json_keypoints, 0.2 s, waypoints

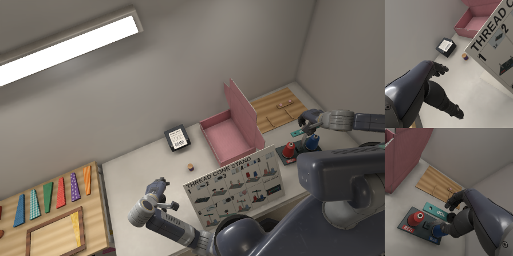R 375 -296 241, 0 0 -100, 98 -19 0, 37, tips 15 21 124, 24 73 125, 7 73 126, -10 40 66, -22 39 60. L 400 381 218, 0 0 -100, -90 43 0, 96, tips 15 12 123, 21 -106 124, 4 -106 125, -13 -107 122, -28 -104 102. Base. Camera 16 249 1151, 56 -10 -82, -41 -89 -18
{"right": {"points": [374.7, -295.1, 360.8, 347.0, -290.0, 240.8, 402.9, -301.1, 240.9], "thumb": [14.6, 21.1, 124.5], "index": [23.8, 72.8, 125.3], "middle": [6.6, 73.4, 125.7], "ring": [-9.9, 40.1, 65.9], "little": [-21.6, 38.7, 59.7]}, "left": {"points": [400.4, 380.8, 338.3, 348.0, 405.7, 218.3, 452.7, 355.8, 218.3], "thumb": [15.0, 12.0, 123.1], "index": [21.1, -105.7, 124.2], "middle": [4.0, -106.2, 125.3], "ring": [-12.5, -106.9, 121.5], "little": [-28.2, -104.4, 102.2]}, "base": [0.0, 0.0, 0.000]}

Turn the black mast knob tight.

{"right": {"points": [375.0, -314.8, 360.3, 347.5, -310.2, 240.3, 402.8, -320.2, 240.4], "thumb": [14.6, 22.1, 124.5], "middle": [6.6, 72.4, 125.7], "little": [-21.4, 38.7, 59.8]}, "left": {"points": [400.3, 380.4, 338.2, 347.9, 405.4, 218.2, 452.6, 355.4, 218.2]}, "base": [-0.1, 0.0, 0.000]}
